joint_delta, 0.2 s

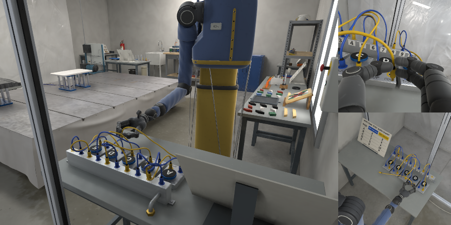R joints -20 2 18 107 6 -6 87, 640 -528 100, 91 -39 -12, -37 -91 18, 3, tips 0 -15 159, 15 9 159, -15 12 161. Torso joints 924. Base. Camera 1641 -108 605, -93 -15 -34, -16 99 0

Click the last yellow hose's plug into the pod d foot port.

R532498516466478515574497t500503499i500499499m500496498 B500500500
